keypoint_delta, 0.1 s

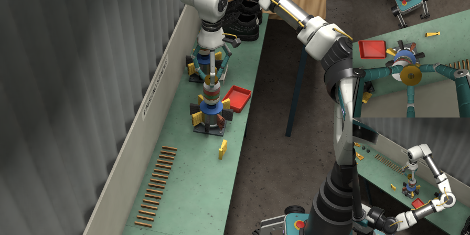R 74 958 1107, 1 100 0, -86 1 -50, 37, tips 0 -25 199, 21 12 199, -22 12 199. Camera 1195, -3 71 70, 100 4 0

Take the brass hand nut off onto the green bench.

R493530448488499490511499510t500512497i485493495m517491494
